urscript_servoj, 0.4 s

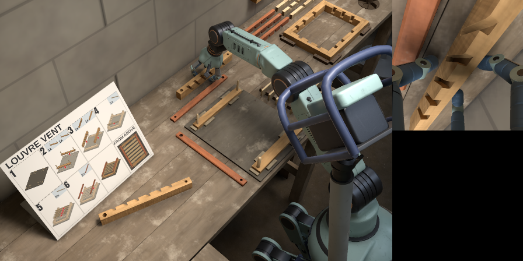R joints 16 36 55 8 59 -14, 690 -164 23, 31 -2 -95, 95 -6 31, 56, tips 0 -36 146, 31 18 146, -31 18 146. Torso joints 54. Base. Camera -83 853 1260, 39 -49 -78, -78 -63 0
servoj([0.2706, 0.6251, 0.9559, 0.1448, 1.0214, -0.2494])
rq_move(154)
set_thumb([0.000, -0.036, 0.146])
set_index([0.031, 0.018, 0.146])
set_middle([-0.031, 0.018, 0.146])
set_torso([0.054])
set_base([0.000, 0.000, 0.0000])

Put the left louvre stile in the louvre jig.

rq_move(197)
set_thumb([0.000, -0.024, 0.146])
set_index([0.020, 0.012, 0.146])
set_middle([-0.021, 0.012, 0.146])
